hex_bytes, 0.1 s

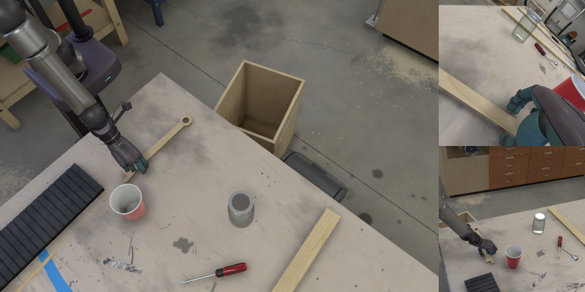R -351 1145 570, 0 100 0, 73 0 -68, 44, tips 14 18 124, 24 76 126, 6 76 125, -10 40 66, -21 39 59. Camera 2033, -5 88 48, 100 6 0

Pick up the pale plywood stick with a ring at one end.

8017FF81C8008008008B7800800800800800800800800800800800800800800800
